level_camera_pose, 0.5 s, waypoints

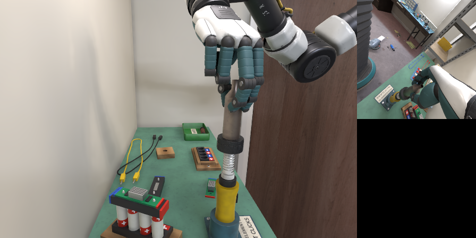R 81 57 312, 0 100 -2, 30 -2 -95, 17, tips 15 31 124, 24 63 125, 6 63 125, -11 43 56, -22 42 51. Base. Camera 1103, 0 27 96, 100 -1 0
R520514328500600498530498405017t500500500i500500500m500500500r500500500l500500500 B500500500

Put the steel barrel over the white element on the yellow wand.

R520529328501600498545498411002t502518494i498489497m500492497l501499500
